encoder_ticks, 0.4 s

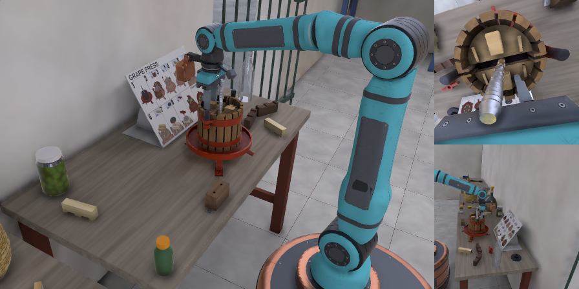R joints -7 -2 109 0 73 -12, 618 71 193, 0 0 -100, -32 95 0, 34. Camera -298 899 837, 61 -58 -55, -67 -74 4
1966,2020,3288,2049,2880,1917,34

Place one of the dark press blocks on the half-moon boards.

1967,2015,3262,2049,2911,1916,34
